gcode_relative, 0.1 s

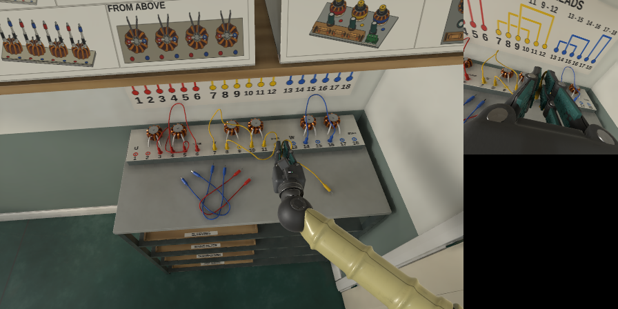R 791 -271 256, 95 21 -24, 21 -98 0, 10. Base. Camera 302 -233 965, 53 13 -84, 20 -98 -3

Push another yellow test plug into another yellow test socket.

G91 G1 X5.1 Y25.6 Z-5.0 A0.2 B-1.3 C0.4 S6.7
